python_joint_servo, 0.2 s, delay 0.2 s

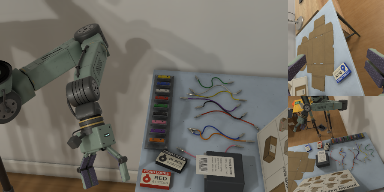R joints -40 99 68 135 -91 -57 -152, 551 -320 188, 20 -69 -69, -69 40 -60, 120. Torso joints 603. Base. Camera 575 -969 1015, 8 76 -64, 99 -10 0
arm.servo_j([-0.706, 1.724, 1.188, 2.354, -1.591, -0.995, -2.657])
arm.gripper.move(0.120)
torso.move(0.603)
base.move(0.000, 0.000, 0.000)

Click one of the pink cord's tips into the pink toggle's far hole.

arm.servo_j([-0.971, 1.643, 1.249, 2.426, -1.346, -0.699, -2.795])
